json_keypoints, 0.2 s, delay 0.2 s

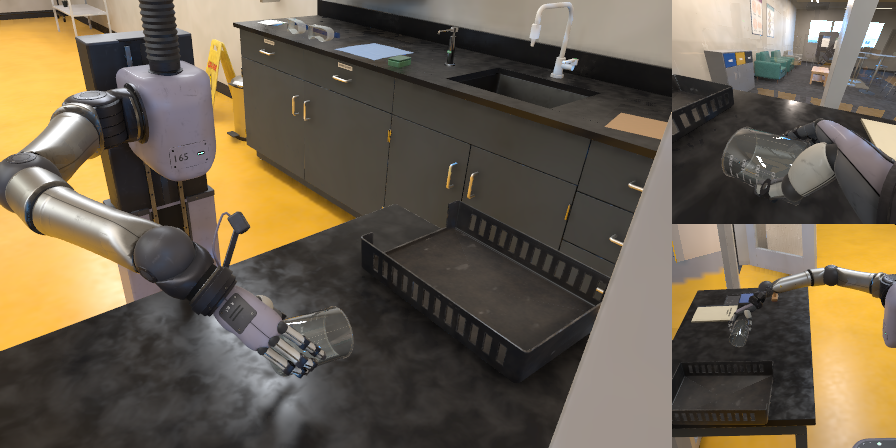R 687 -110 65, 6 69 -72, 100 -9 0, 62, tips 13 5 104, 18 80 107, 3 79 105, -10 79 102. Camera 1108 -398 533, -67 55 -50, 62 79 3
{"arm": {"points": [680.4, -192.2, 151.4, 646.7, -106.1, 64.8, 728.1, -113.2, 64.6], "thumb": [12.5, 5.1, 104.5], "index": [17.5, 79.9, 106.9], "middle": [3.5, 78.9, 105.2], "ring": [-10.5, 78.7, 101.8]}}

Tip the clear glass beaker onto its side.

{"arm": {"points": [677.7, -204.2, 126.5, 653.5, -107.0, 52.3, 720.1, -113.7, 52.1], "thumb": [11.7, 27.8, 101.7], "index": [17.5, 72.9, 107.9], "middle": [3.3, 69.3, 104.2], "ring": [-10.6, 73.6, 102.0]}}
